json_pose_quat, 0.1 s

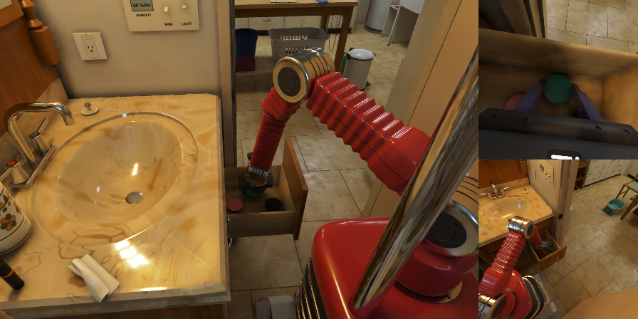R 566 301 539, 51 -1 -86, 0 -100 1, 67. Camera -305 417 1440, 77 -5 -64, -7 -100 -1
{"arm": {"position": [0.566, 0.301, 0.539], "rotation": [0.004, 0.964, 0.001, 0.266], "gripper": 0.067}}

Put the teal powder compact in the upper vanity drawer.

{"arm": {"position": [0.566, 0.301, 0.524], "rotation": [0.000, 0.964, 0.000, 0.267], "gripper": 0.081}}
